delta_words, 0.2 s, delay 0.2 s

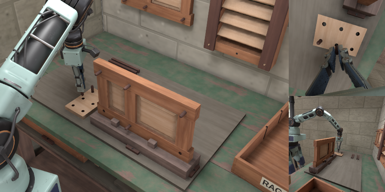R -230 783 1036, 3 100 1, -11 1 -99, 9. Base. Camera 878, 1 62 78, 100 -2 0

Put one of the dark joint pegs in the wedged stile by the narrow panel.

R left 12 up 9 near 24 tipaway 3 ccw 5 tipright 14 close 9
